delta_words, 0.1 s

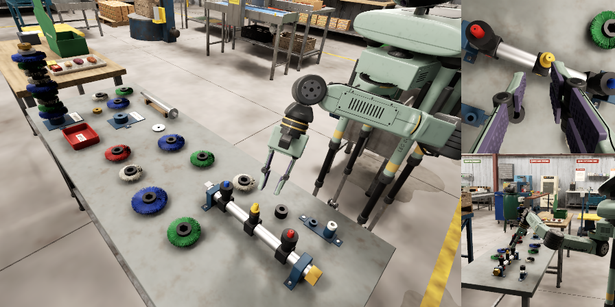R 124 444 450, -27 89 -37, -90 -9 44, 28. Base. Camera 617, 3 61 79, 100 -5 0

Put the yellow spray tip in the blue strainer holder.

R left 12 up 4 near 9 tipnear 5 cw 8 tipleft 1
